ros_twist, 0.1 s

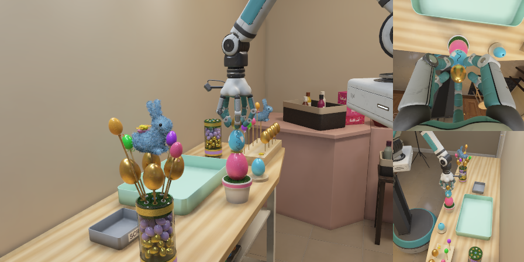R 461 -281 278, 0 0 -100, -92 -38 0, 43, tips 0 -30 147, 28 -9 147, 17 24 147, -18 24 147, -28 -9 146. Base. Camera 462 848 507, 12 -97 -22, -99 -11 -4

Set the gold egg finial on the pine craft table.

twist: {linear: {x: 0.005, y: 0.001, z: 0.001}, angular: {x: 0.00, y: 0.01, z: -1.88}}
gripper: {position: 0.043}
thumb: {thumb_x: 0.000, thumb_y: 0.000, thumb_z: 0.000}
index: {index_x: 0.000, index_y: 0.000, index_z: 0.000}
middle: {middle_x: 0.000, middle_y: 0.000, middle_z: 0.000}
ring: {ring_x: 0.000, ring_y: 0.000, ring_z: 0.000}
little: {little_x: 0.000, little_y: 0.000, little_z: 0.000}
cmd_vel: {linear: {x: 0.000, y: 0.000}, angular: {z: 0.00}}
